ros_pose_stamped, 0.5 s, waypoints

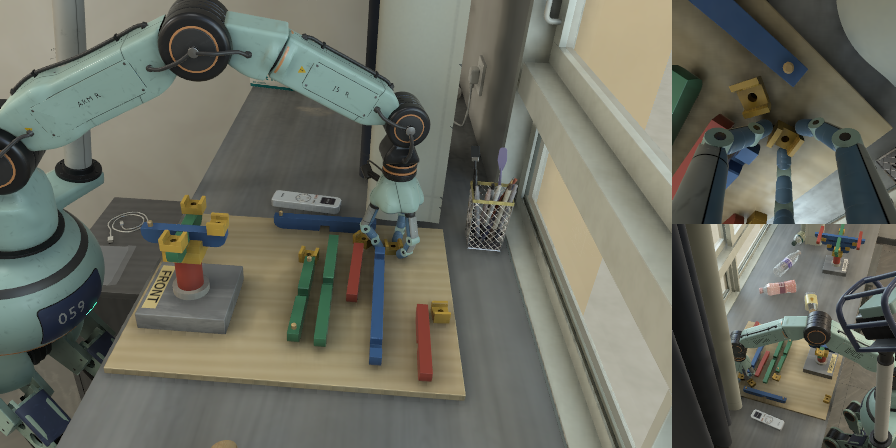R 535 308 827, 0 1 -100, 88 48 0, 32, tips 0 -24 147, 21 12 147, -21 12 147. Base. Camera 801 -591 1466, -33 77 -54, 91 41 3
pose: {position: {x: 0.5346, y: 0.3083, z: 0.8272}, orientation: {x: -0.510, y: -0.860, z: -0.004, w: 0.002}}
gripper: {position: 0.0319}
thumb: {thumb_x: 0.0000, thumb_y: -0.0236, thumb_z: 0.1469}
index: {index_x: 0.0205, index_y: 0.0116, index_z: 0.1469}
middle: {middle_x: -0.0215, middle_y: 0.0123, middle_z: 0.1465}
base: {forward: 0.0000, left: 0.0000, turn_left: 0.000}

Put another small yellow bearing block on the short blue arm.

pose: {position: {x: 0.5347, y: 0.3084, z: 0.8271}, orientation: {x: -0.510, y: -0.860, z: -0.004, w: 0.002}}
gripper: {position: 0.0121}
thumb: {thumb_x: 0.0000, thumb_y: -0.0184, thumb_z: 0.1453}
index: {index_x: 0.0141, index_y: 0.0086, index_z: 0.1445}
middle: {middle_x: -0.0165, middle_y: 0.0097, middle_z: 0.1450}
